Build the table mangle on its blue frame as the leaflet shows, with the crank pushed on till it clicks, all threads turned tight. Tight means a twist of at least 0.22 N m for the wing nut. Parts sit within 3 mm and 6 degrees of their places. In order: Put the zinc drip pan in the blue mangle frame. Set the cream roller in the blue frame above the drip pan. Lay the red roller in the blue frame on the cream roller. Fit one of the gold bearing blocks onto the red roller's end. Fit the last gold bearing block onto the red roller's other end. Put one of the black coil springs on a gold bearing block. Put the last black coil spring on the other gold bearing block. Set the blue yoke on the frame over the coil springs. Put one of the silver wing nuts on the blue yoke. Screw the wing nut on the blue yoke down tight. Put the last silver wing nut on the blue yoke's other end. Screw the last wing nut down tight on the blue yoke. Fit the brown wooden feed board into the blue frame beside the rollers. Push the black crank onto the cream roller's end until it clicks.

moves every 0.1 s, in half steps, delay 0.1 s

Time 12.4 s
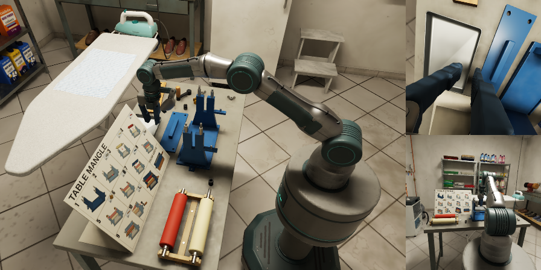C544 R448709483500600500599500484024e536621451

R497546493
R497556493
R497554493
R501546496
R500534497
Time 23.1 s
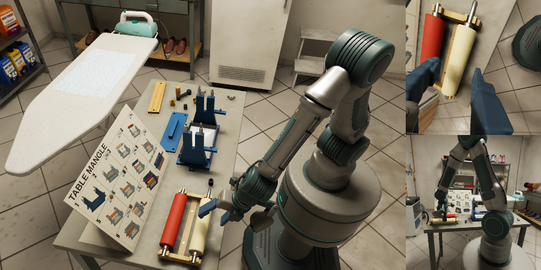C544 R516710366467594507593534486064e587575396

R477500494497506505500
R488496499498504503500
hold
hold
R502498501
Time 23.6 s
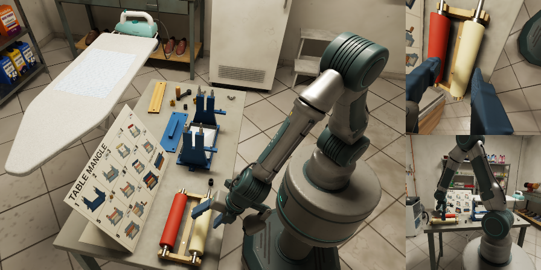C544 R511711365465593506592536482064e584576395

hold
hold
hold
R502498504
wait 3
R495520504
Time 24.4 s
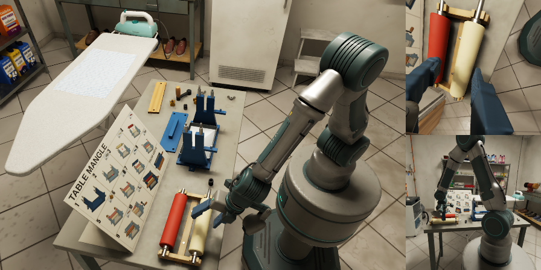C544 R511711365465593506592536482064e584576395

R488542503501500498500
R482554504
R484546506
R488534506
R490520503
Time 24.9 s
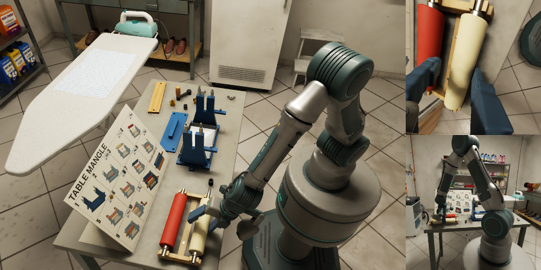C544 R507722366466594507592535482064e574582390

R494508501
hold
hold
R503498502500500500460
R503498502500500500460
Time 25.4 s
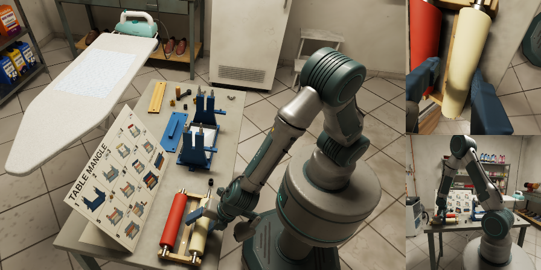C544 R506724366466594507592535482064e573583390

R502498501500500500460
R502498501499500502460
R502498501499500502490
R502498501500500500490
R502498501498500499490
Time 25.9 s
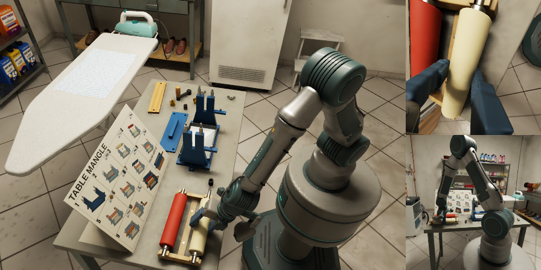C544 R506724366465594507592535482047e573583389

hold
hold
hold
hold
R504474501
R512448504500496500500
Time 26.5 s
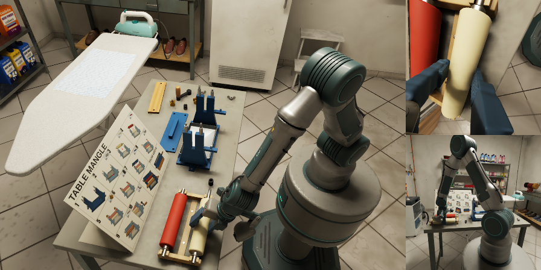C544 R506724366466594507592535482047e573583390

R531418512502490501500
R551402525503484502500
R557400541504484505500
R552404557504488505500
R545412571502492504500
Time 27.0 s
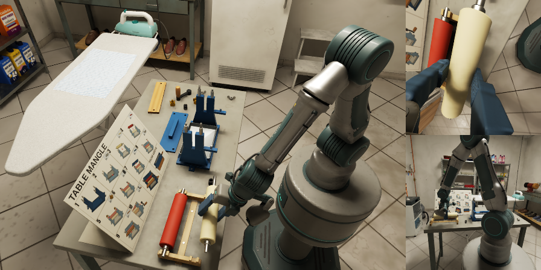C544 R514706370464593504593536491047e590573400

R538416581502496504500
R529422590502500504500
R523426595501504506500
R517430600501506506500
R514432604503508507500
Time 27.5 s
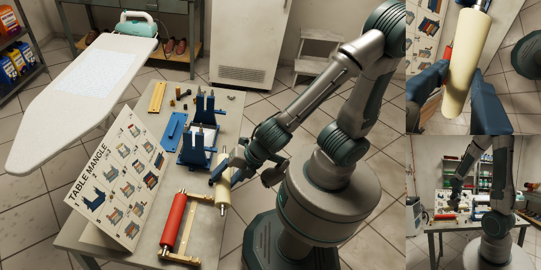C544 R523685393461592504592539494047e620566419

R509436607503512507500
R505442610503514507500
R500446610504514505500
R494448611505514503500
R490452613503516502500
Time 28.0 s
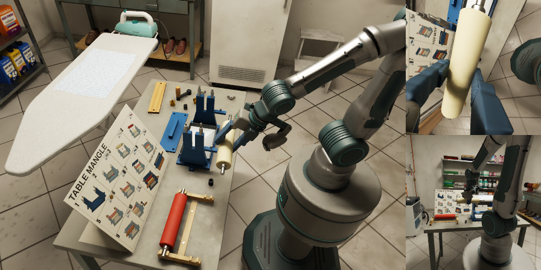C544 R524672417458590507589543486047e634567421

R486456616502516501500
R480462616503512500500
R474466615503510500500
R464476612501508498500
R456486609501504496500
